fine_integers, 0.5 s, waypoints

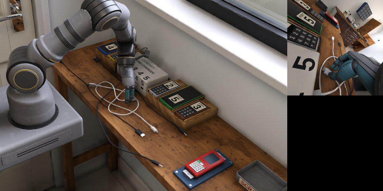R 402 -14 819, 1 1 -100, -54 -84 -2, 13, tips 13 27 104, 17 52 105, 4 53 105. Base. Camera -267 -941 1689, 50 63 -60, 81 -59 5
40225,-1359,81860,-29982,8857,-80,1295,1259,2695,10424,1741,5218,10544,354,5281,10486,0,0,0

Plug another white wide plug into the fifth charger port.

40452,-1287,81324,-28325,6871,-744,1486,1350,2503,10507,1738,5226,10543,356,5289,10483,9,0,0
